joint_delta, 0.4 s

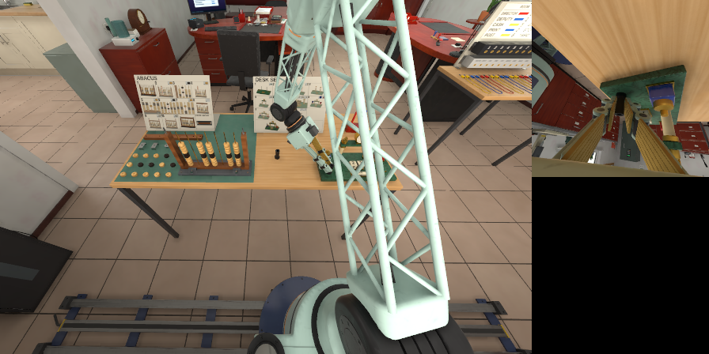R joints -11 47 111 -39 64 -19, 618 -77 820, -36 -65 -67, 88 -48 0, 20. Torso joints 24. Base. Camera 55 211 1447, 62 1 -79, 1 -100 0

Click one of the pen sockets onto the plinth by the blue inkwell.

R500500499500501499514 B500500500
